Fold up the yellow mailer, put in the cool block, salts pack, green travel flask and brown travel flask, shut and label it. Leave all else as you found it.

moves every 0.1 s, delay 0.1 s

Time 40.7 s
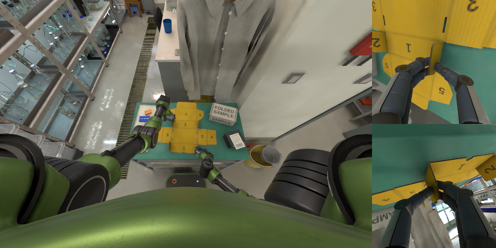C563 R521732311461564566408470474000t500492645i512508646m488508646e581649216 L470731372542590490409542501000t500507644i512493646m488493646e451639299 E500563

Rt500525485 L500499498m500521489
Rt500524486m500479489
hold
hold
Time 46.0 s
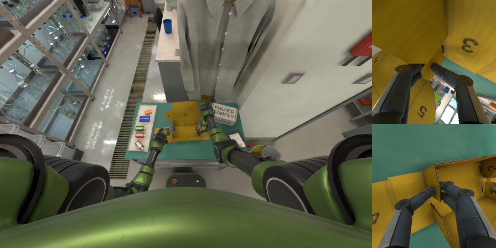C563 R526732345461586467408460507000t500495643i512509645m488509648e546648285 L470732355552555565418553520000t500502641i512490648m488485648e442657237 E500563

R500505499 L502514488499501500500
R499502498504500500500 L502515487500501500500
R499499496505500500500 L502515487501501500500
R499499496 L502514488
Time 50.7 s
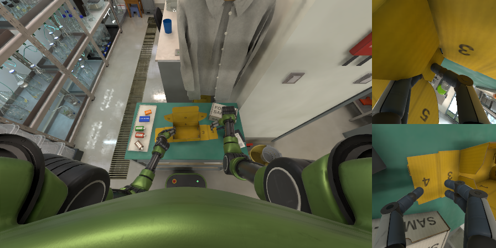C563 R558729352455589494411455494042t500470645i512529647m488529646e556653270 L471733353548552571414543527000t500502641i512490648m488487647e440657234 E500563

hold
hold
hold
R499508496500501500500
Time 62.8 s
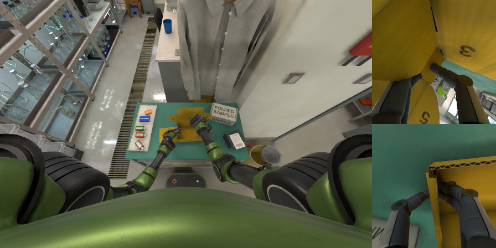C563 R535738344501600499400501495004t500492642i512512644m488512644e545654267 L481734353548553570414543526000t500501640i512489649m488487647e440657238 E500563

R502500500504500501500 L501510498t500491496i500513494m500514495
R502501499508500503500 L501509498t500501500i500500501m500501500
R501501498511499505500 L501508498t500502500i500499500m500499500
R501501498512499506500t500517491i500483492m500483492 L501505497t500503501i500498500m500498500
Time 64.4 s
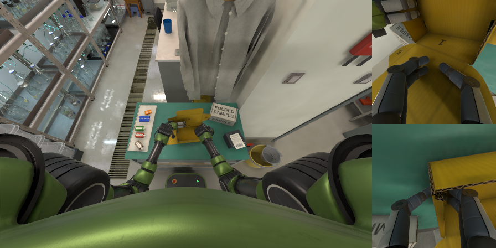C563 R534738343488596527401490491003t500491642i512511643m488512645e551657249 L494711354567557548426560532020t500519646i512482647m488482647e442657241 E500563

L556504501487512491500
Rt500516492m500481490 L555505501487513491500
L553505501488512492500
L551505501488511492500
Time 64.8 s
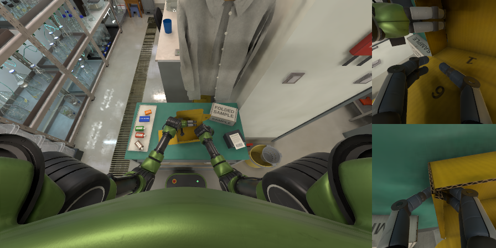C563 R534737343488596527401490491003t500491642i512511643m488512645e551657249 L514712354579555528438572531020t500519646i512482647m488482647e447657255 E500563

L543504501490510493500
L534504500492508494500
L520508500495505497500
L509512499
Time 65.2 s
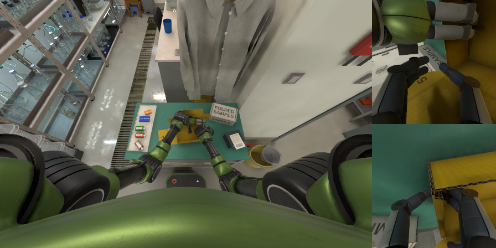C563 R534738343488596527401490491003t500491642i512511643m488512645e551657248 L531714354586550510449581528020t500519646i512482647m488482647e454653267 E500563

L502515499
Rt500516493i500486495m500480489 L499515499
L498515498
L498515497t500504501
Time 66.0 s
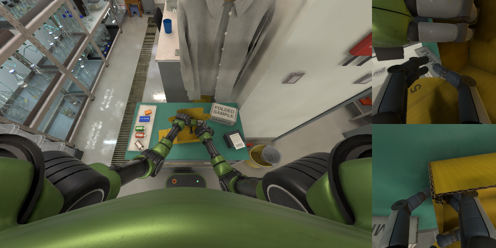C563 R534738343488596526401490491004t500491643i512511643m488512645e551657249 L533721356587549508451582528006t500505640i512482647m488482647e457652273 E500563

L499511494t500527508
Lt500530509
Lt500533509
Rt500514494i500488496m500482489 Lt500536509
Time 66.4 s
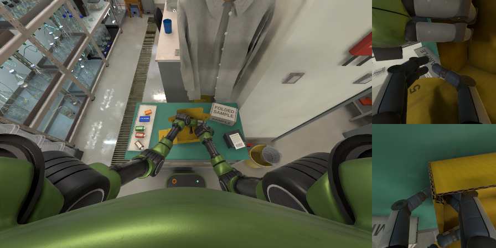C563 R534738343488596526401490491004t500491643i512511643m488512645e551657250 L533721356587549509451582528006t500505640i512482647m488482647e457652273 E500563

R500500500t500511496i500491498m500484491 Lt500539509
Rt500508498i500493499m500486492 Lt500542509
R500501500t500506499i500495499m500487493 Lt500544508
Rt500505499i500496499m500489493 Lt500545507
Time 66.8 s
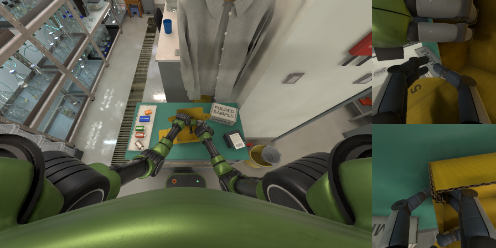C563 R534738343488596526401490491004t500490643i512511644m488512645e551657250 L533721356587549509451582528008t500507641i512482647m488482647e457652273 E500563

Rt500504499m500490494
Ri500497499
Rt500504499m500491495
L499515496
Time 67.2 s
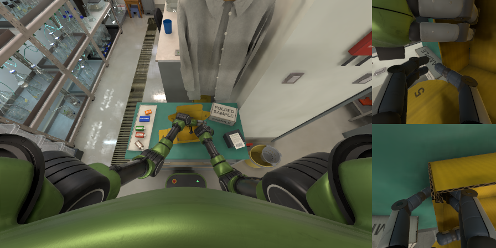C563 R534738344488596527401490490005t500490644i512511645m488512645e551657250 L533720357587549509451582529011t500510642i512482647m488482647e457652274 E500563

Rt500502499i500498500m500493496
Ri500499500m500494497
R500502500t500501500m500495497
Rt500503500m500494497
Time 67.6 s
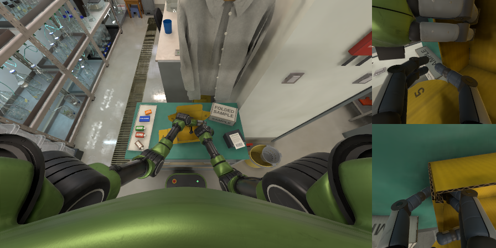C563 R534738344488595527401490490006t500489643i512512645m488512645e551657250 L533720357587549509451582529011t500510642i512482647m488482647e457652274 E500563

hold
Rt500503500i500499500m500495498
Rt500502500
hold
R500503501i500499500m500496498
Rt500501500
hold
Ri500500501m500497498
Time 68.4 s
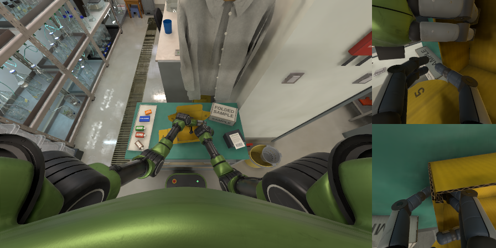C563 R534738344488595528401490490006t500489644i512512645m488513645e551657250 L533720357587549509451582529012t500511642i512482647m488482647e457652274 E500563

Rm500497499
hold
Ri500500499
hold
L499516496
L499518496
Ri500499500 L499519496
L498521496
hold
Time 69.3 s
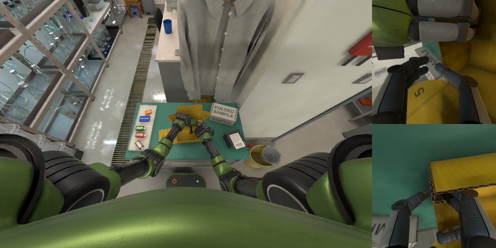C563 R534738344488595528401490490007t500489644i512513645m488513646e552657251 L533720357587549509451582529011t500510642i512482647m488482647e457652274 E500563

R500504501t500501500
L499520496
hold
hold
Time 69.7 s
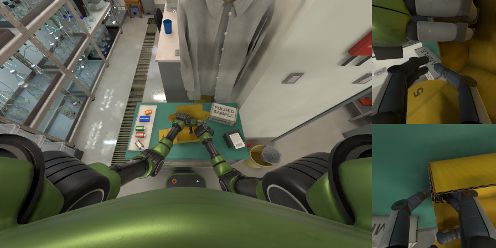C563 R534738344488595528401490490007t500489644i512512645m488513645e551657251 L533721357587549509451582529009t500508641i512482647m488482647e457652275 E500563

R501501502m500498499
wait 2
R500502502i500498500m500496499
R501501502
hold
Rt500502500i500498499m500496498
hold
Lt500543507
R500502502t500501500i500499500m500498500 L499512495t500552504i500492500m500492500
R500503501t500499500i500500501m500501500 L499502495t500555503i500489500m500489500
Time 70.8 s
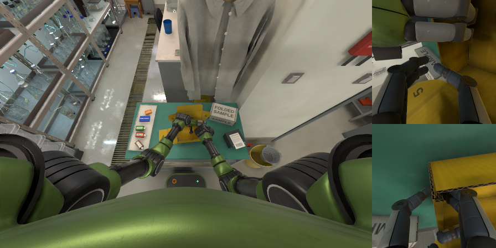C563 R534738344488595527401490490007t500489645i512512646m488513646e552657251 L533721357587549509451582529009t500508641i512482647m488482647e457652275 E500563

Rt500498500i500502500m500502500 L496491496
Rt500496500i500503500m500503500 L489483497
R499495501498499502500t500495500i500504500m500503500 L472484495498499503500
R498485502495498505500t500493500i500506500m500505500 L453490491496497506500
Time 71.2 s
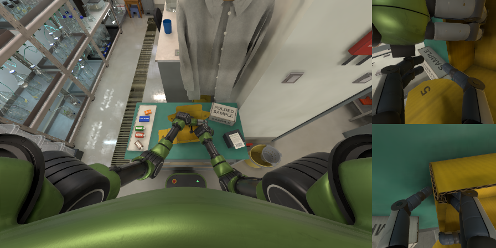C563 R533738343488595527401490490011t500487645i512515646m488515646e550657250 L532715355587549508451582528042t500531646i512472647m488472647e455653271 E500563

R498472502493497508500t500494501 L442492489495496509500t500496500
R500462500492496509500i500503500 L436494486495495511500t500475501
R501457499491496509500m500501500 L435495485494495512500t500473500
R502456500491496509500t500499500 L436496485494494512500t500483499
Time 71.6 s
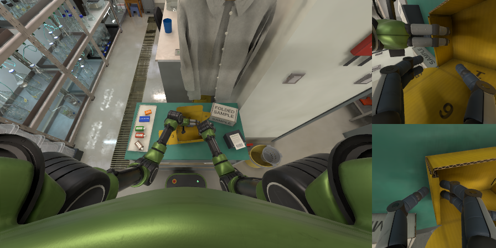C563 R534730343479596519402481488023t500480645i512520646m488520646e552657248 L514713351581558509442578521060t500548646i512471647m488471647e450655261 E500563

R496464503492496513500t500499500 L436499487494495512500t500492499
R487476506495496518500 L435503487494495512500
R485490507497497517500 L435508488494495512500
R490501504 L436513487494494512500
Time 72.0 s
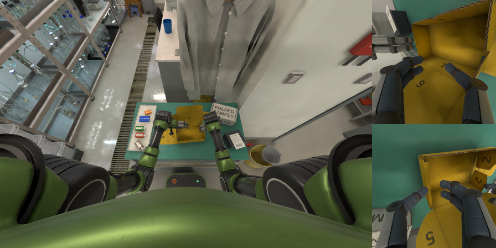C563 R531717344464593509407465486024t500479645i512520646m488520646e551657252 L491712347571570509430570511043t500531645i512471647m488471647e445657256 E500563

R496509500 L438519487494494512500
R499513498 L440524486494495512500
R500512498 L442527487494495512500
R500510499 L443528488494495513500
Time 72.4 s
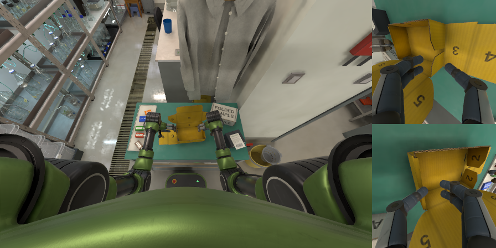C563 R529718345455589507411457485024t500479645i512520646m488520646e552657253 L468719342560580508420560501043t500530645i512471647m488471647e443657251 E500563

R500509499t500497501 L448527490495495512500
R500509499 L456523492495496510500
Rt500492503 L470516495497497507500
Rt500490503 L485508497
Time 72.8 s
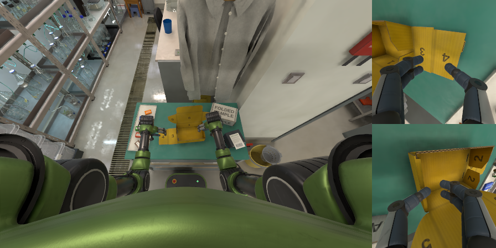C563 R529720346456589508411457485018t500485643i512520646m488520646e552657254 L449728339548587505413549493043t500530645i512471647m488471647e442657253 E500563

Rt500488504 L495503499
Rt500486505
Rt500485505
Rt500483505
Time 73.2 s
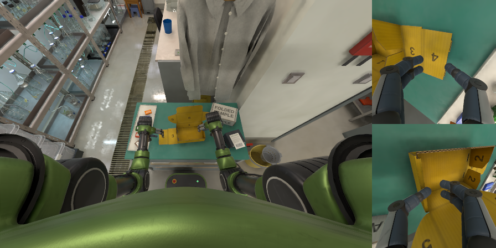C563 R529720346456589508411457485017t500486643i512520646m488520646e552657254 L445731339545589505411546491043t500530645i512471647m488471647e442657253 E500563

Rt500482505
Rt500481505
Rt500480505 L501500501
Rt500479505
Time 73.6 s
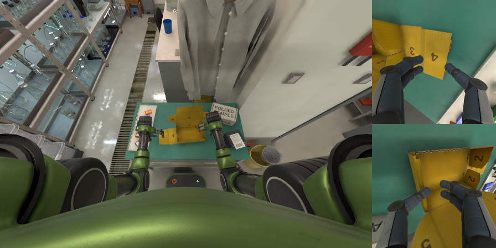C563 R529720346456589508411457485019t500485643i512520646m488520646e552657254 L445731339545589505411546491043t500530645i512471647m488471647e442657253 E500563

Rt500479505
Rt500478505
hold
Rt500477505
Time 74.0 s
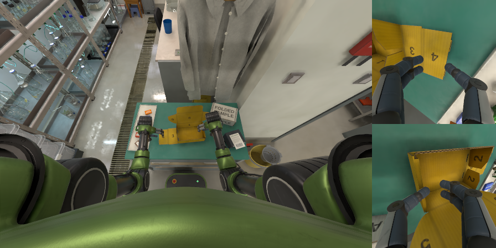C563 R529720346456589508411457485020t500483644i512520646m488520646e552657254 L445731339545589505411546491043t500530645i512471647m488471647e442657254 E500563

Rt500477505
Rt500476505
hold
R501509499t500476504
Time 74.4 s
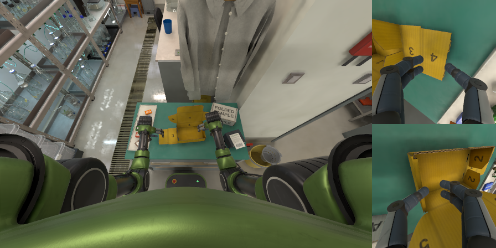C563 R529720346456589508411457485022t500481645i512520646m488520646e552657254 L445731339545589505411546491043t500530645i512471647m488471647e443657254 E500563

Rt500476504
L501501500
Rt500476504 L503506501
R500510499t500475503 L505514503
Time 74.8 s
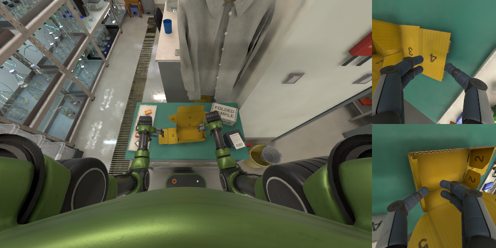C563 R529720346456590508411458485023t500480646i512520646m488520646e552657254 L445731339545589505411546491043t500530645i512471647m488471647e443657254 E500563

L506517504
R500510499 L504515503
R500510499 L505509502
L508503502
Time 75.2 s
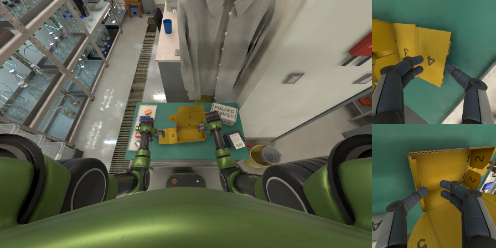C563 R529719346456590508411458485025t500479646i512520646m488520646e552657255 L447736340545589505411546491043t500530645i512471647m488471647e443657256 E500563

L510501502
L512500502
L511496501t500496500
Rt500479503 L509490501500501498500t500494500
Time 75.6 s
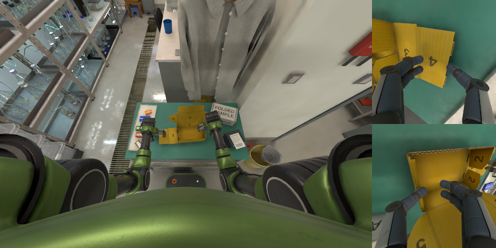C563 R529719346457590508410458485026t500477646i512520646m488520646e552657255 L449736341545589505411545491047t500535646i512471647m488471647e443657256 E500563

L509481502500501496500t500490500
Rt500480503 L511473502500500494500t500489499
Rt500481503 L516470502500500493500t500489499
L521471502500500493500t500489498
